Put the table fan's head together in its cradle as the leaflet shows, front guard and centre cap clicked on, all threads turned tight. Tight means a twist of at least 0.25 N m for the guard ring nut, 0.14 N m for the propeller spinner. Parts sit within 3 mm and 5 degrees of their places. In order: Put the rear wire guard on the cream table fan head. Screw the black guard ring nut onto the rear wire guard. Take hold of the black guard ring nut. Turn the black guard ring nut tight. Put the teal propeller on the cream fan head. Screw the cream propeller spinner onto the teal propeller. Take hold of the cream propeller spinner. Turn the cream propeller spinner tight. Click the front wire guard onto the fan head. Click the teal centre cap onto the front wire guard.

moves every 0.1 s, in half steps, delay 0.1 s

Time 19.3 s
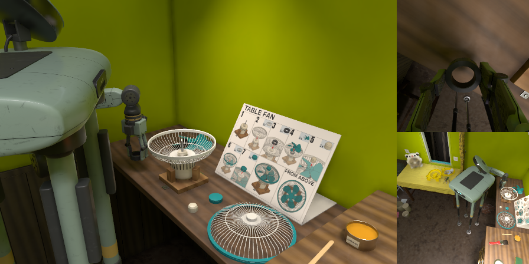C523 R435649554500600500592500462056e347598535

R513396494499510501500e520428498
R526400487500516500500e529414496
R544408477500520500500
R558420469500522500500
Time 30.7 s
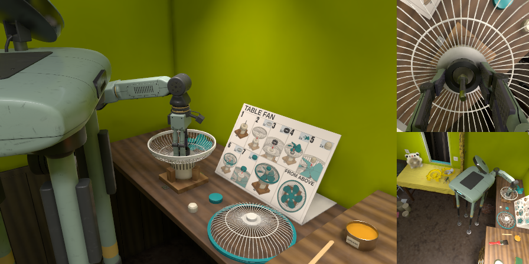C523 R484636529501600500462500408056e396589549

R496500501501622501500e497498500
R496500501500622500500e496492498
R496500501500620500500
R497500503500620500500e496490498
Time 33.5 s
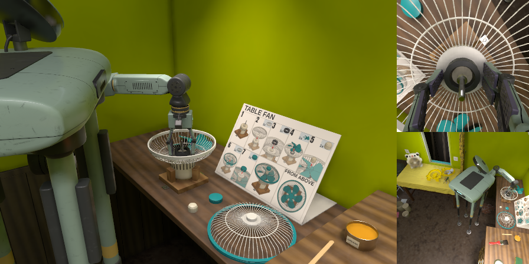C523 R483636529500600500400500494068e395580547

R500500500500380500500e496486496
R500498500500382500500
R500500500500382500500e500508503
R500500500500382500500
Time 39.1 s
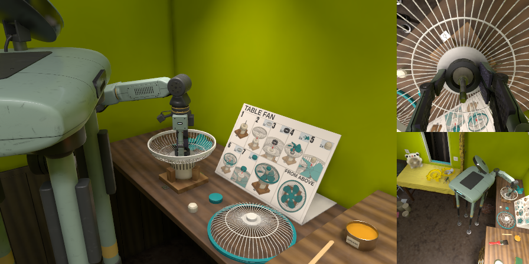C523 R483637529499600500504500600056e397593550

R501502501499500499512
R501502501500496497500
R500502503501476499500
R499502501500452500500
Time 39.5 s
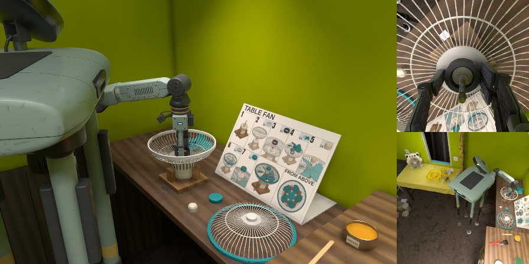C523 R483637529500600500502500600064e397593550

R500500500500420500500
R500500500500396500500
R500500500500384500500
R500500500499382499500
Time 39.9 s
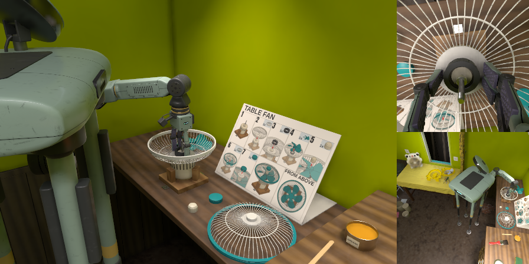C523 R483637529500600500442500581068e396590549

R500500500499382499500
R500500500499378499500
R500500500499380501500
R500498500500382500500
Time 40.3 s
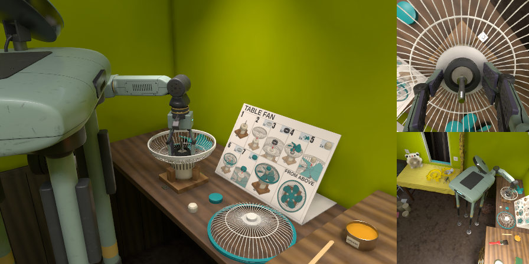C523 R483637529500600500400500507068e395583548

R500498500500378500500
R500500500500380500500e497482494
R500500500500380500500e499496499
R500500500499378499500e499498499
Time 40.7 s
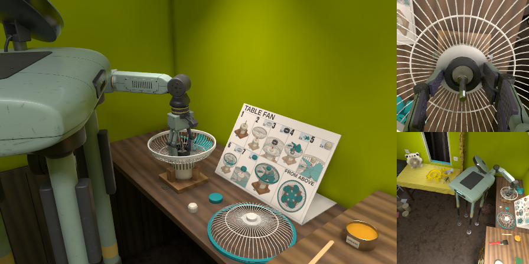C523 R483637529500600500432500427068e394577546

R500500500499380499500e499504501
R500500500500380500500
R500500500500380500500e501498499
R500500500500380500500e500500500
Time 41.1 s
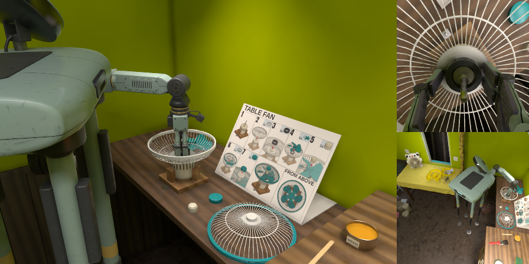C523 R483637529500600500514500401068e394576545

R500500500500382500500e501502501
R500500500499382501500e501502501
R500500500500382500500e501498499
R500500500500380500500e500502500
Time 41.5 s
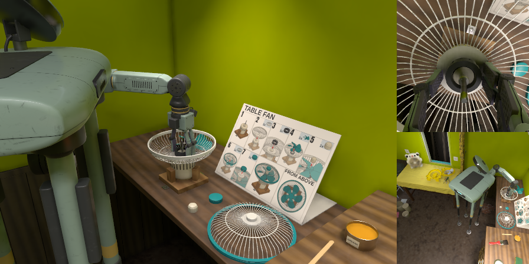C523 R483637529500600500585500448068e394577545

R500500500500380500500e499494499
R500500500500382500500e500506503
R500500500500382500500e500500500
R500500500500384500500
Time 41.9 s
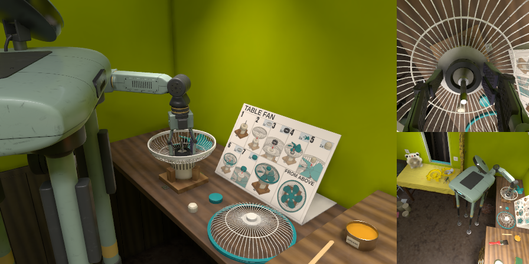C523 R483637529500600500594500533068e394576545

R500500500499400501500
R500500500499424499500
R500500500500458500500
R500500500500486500500
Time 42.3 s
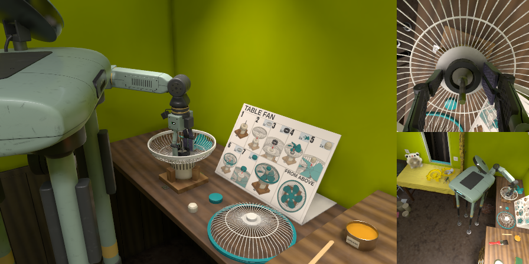C523 R483637529500600500554500584068e394571543

hold
hold
R499498499500502500460
R499498499500502500460
R499500499500502500460
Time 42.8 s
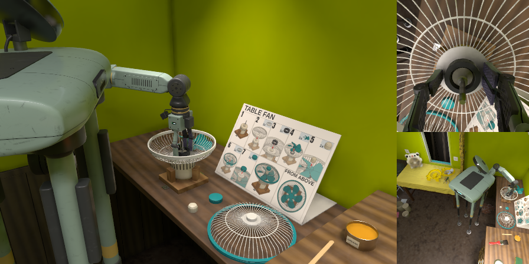C523 R483637529500600500553500585068e394571543

R500500500500504500460
R500500500500522500460
R500500500500546500490e501524510
R500500500500576500490
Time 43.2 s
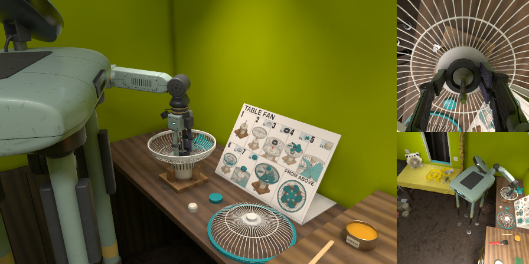C523 R483637529500600500559500581056e394571543

R500500500500600500490
R499500499500612500500
R499500499500618500500
R499500499500618500500e505540512
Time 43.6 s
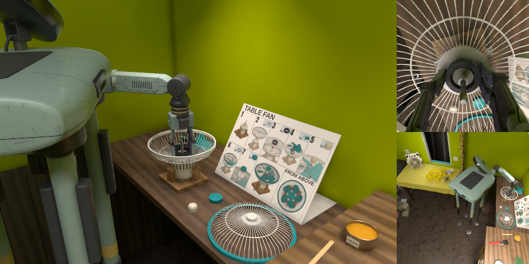C523 R483637529500600500596500526056e394578546

R499500499500618500500
R497500497500616500500
R497500497500616500500
R497500497500616500500
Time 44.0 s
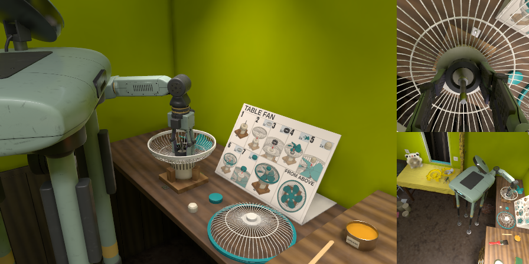C523 R484637529500600500583500444056e395586548

R496500498500618500500e505534506
R496500498500616500500e499508501
R496500498501618501500e499492499
R496500498501616501500
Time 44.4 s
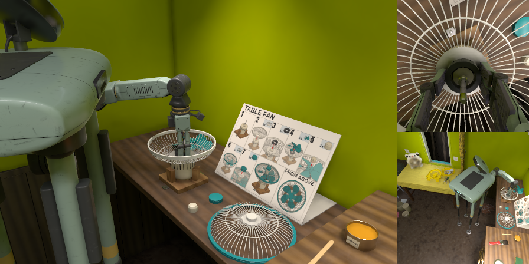C523 R484637529501600500511500401056e396590549

R494500500501614501500
R494500500501600501500e499492499
R496500501501582501500e494482497
R496500501501562501500
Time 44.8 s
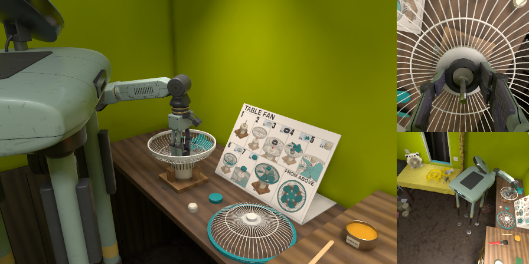C523 R484637529501600499435500424056e396591549

R496500501503548500500
R496500501503536500500
R496500501503526500500
R496500501500516500500
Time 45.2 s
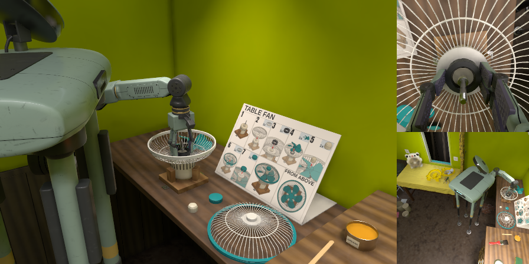C523 R484637529500600499412500452056e396591549

hold
hold
R500500500500500500500
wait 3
R497500500500502500514
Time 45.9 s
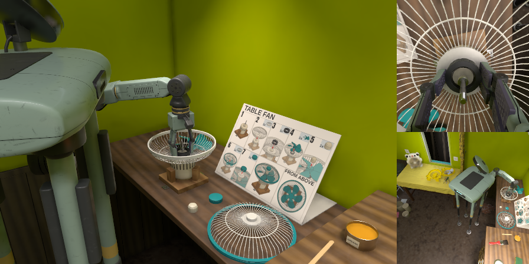C523 R484637529501600499410500457056e396591549

R496500501501504501500
hold
R499496501
R500474503501494499500e496476496
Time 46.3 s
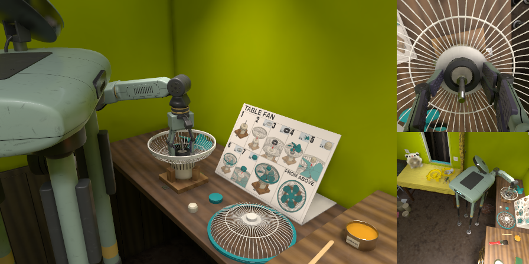C523 R483637529500600500409500459070e396591549

R500446506501486499500e491438487
R502420520504468499500e490420480
R502406538506448497500
R501420561506436495500
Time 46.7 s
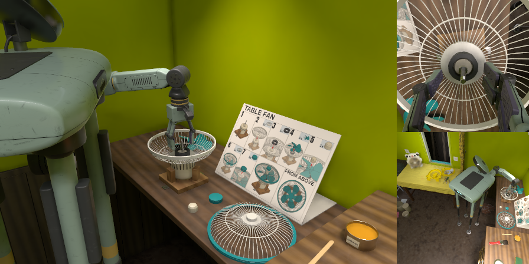C523 R483627531501600501414501448070e395580547

R503444578507432493500e492474491
R503466587509428492500e496488496
R506484587508428490500
R504496585508430490500
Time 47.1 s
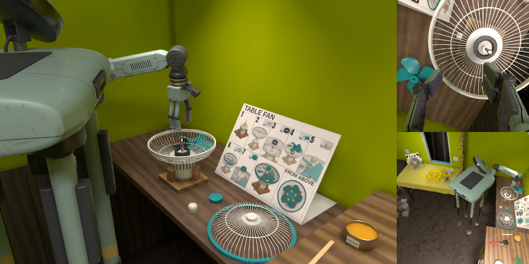C523 R483613546503600507450508414070e394573544

R504504585506430489500
R503512581508430488500
R504518582506430486500
R505522580505430485500
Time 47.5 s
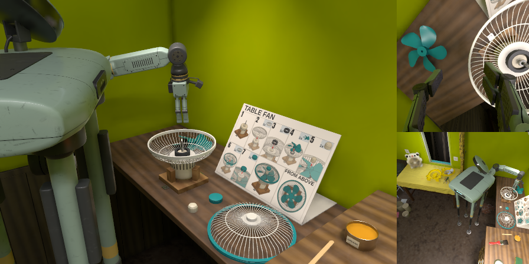C523 R484614564505599514500514401070e393571543

R505528577505432485500
R506534578506432483500
R508540577505432482500
R507548580504432480500
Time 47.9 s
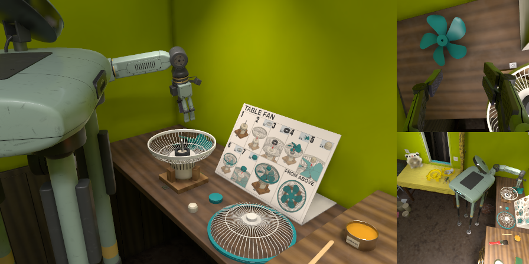C523 R485619581507598520550514415070e394573544

R508556577504436480500
R508562568505444482500
R509564557504454483500
R508558541502466487500
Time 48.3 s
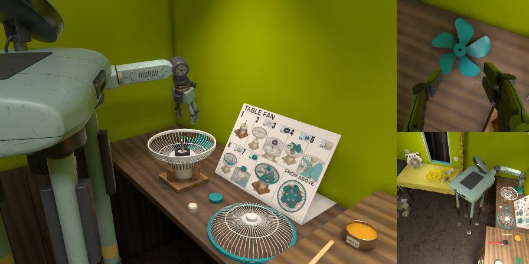C523 R486630597509596526585506448070e397579546

R506546524503478492500
R504526510502490496500
R503508503
R501502499500500500500
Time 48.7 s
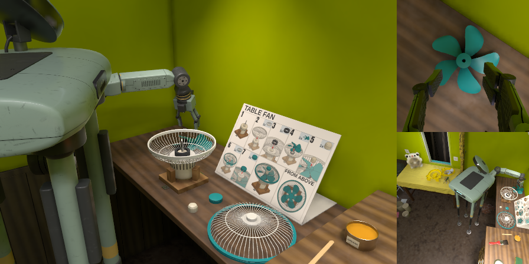C523 R487640603510595529593501465070e399584548

hold
hold
R503520506500500500478
R505542512
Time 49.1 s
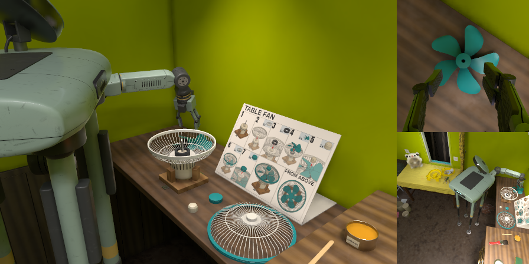C523 R487640603510595529594501465070e399584548

R508562517500502500500
R509564519
R508558517
R505546514
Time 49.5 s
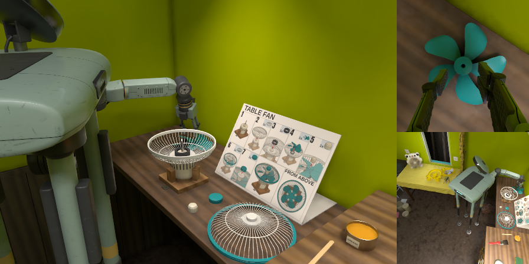C523 R489651606511595529593501464048e401590549

R504536510
R504528507
R503516506
hold
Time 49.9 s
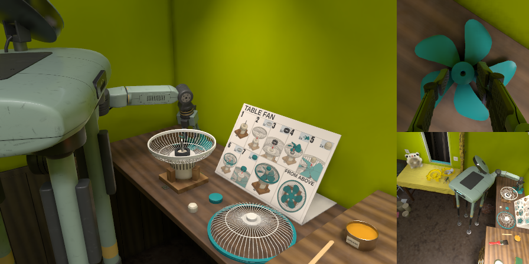C523 R490660609511595529593501464048e403595550

hold
hold
R500500500499500499460
R500500500499500499460
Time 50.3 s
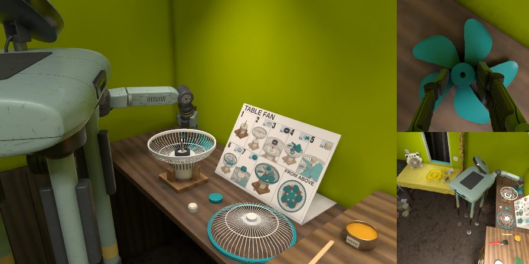C523 R490660609511595529593501464048e404595550

R500500500500500500460
R500500500500500500460
R500500500500500500490
R500500500500500500490
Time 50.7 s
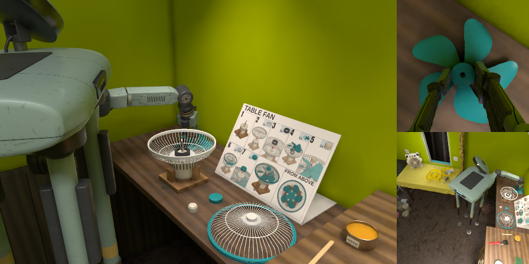C523 R490660609511595529593500464040e403596550

R500500500500500500490
hold
R500484500
R500458500
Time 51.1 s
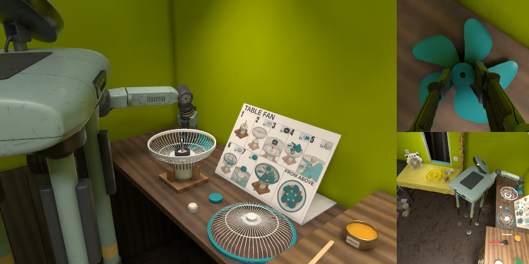C523 R490660609511595529593500464039e403596550

R499428496500504500500
R496408487500508500500
R497396476500510500500
R496398463500512500500
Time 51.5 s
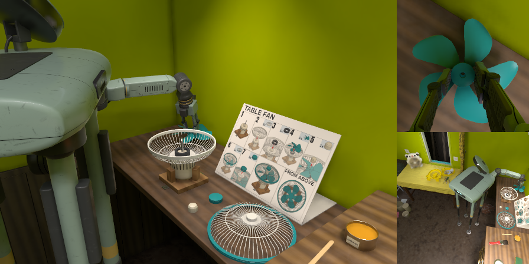C523 R490644607513595529592500460039e402589549

R494406449500512500500
R492410437499514501500
R492420426499516501500
R493430415499516501500e468480491
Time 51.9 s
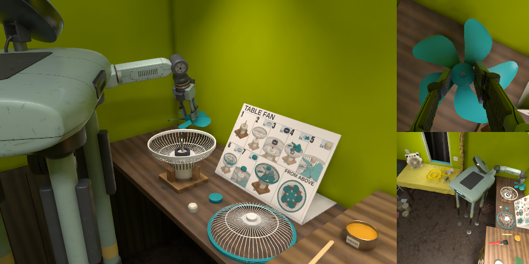C523 R488624596515595528587500451039e397578546

R490442409499516501500e469498498
R489448405499518501500e469492496
R489456402499518501500
R490464396497516500500e478496496
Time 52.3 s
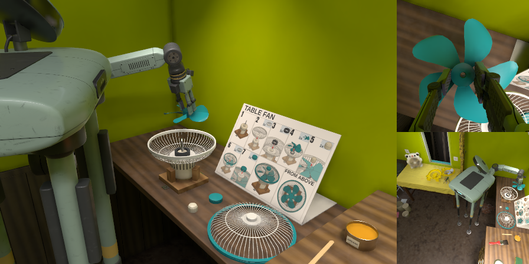C523 R486611576519595526580501441039e389574544

R490472393497516500500e483512502
R488480392499516501500e487508501
R488488389499516501500
R488498389499514501500
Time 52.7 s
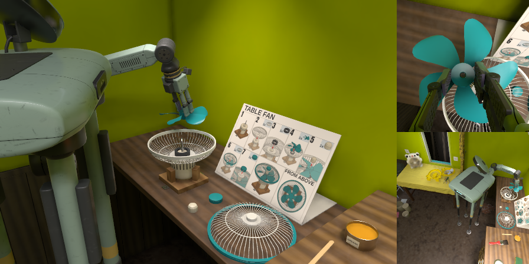C523 R484605553522595524573501431039e385573543

R490510396497512500500
R490520409497510500500
R494530430499508501500
R498536456499506501500
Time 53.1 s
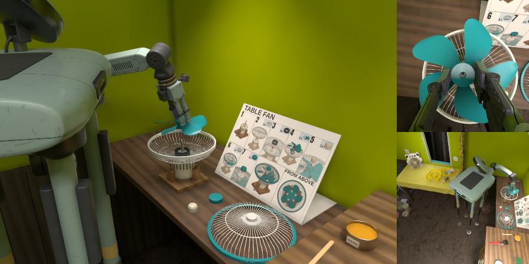C523 R482608532523595522567501426039e383572542

R500530479
R499516493
hold
hold
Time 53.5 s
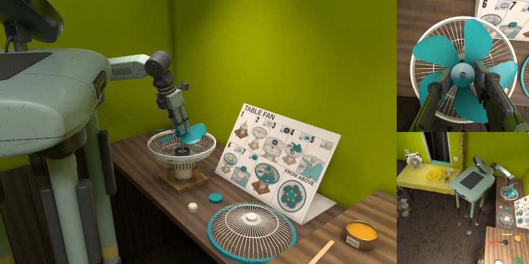C523 R482613528523595521565501424039e383573543

hold
R501504499
R504508499
R504512499
R501512499
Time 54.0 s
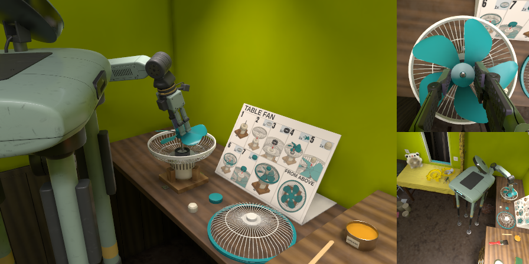C523 R483614528523595521565500424039e384573543

R500510500
R499510501
R499512501
R500512500
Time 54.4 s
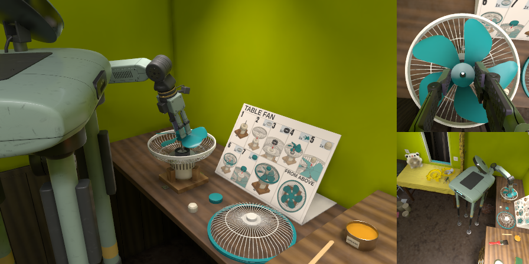C523 R483616528523595521565500424039e384574543

R500510500e500512506
R500510500
R500510500
R500510500
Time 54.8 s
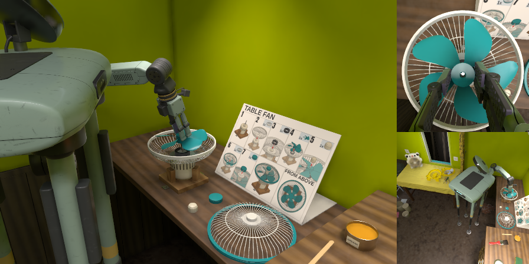C523 R483619528523595521565500424039e384576544

R500512500
R500512500
R500510500
R500510500
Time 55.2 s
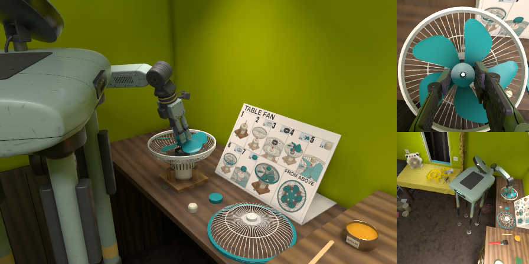C523 R483621528523595521565500424039e384577544

R500510500
R500512500
R500512500
R500510500
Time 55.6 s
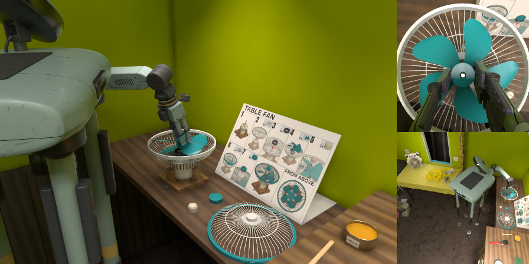C523 R483624528523595521565500424039e384578545

R499510499
R499510499
R500510500
R500500500
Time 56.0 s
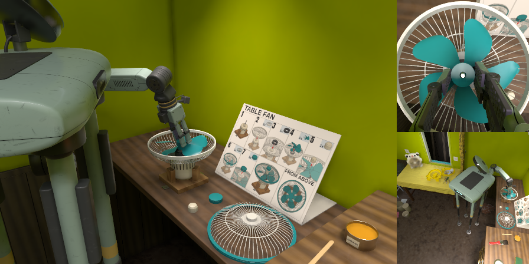C523 R483625528524595521565500424039e383578545

hold
hold
hold
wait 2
R500500500500500500513
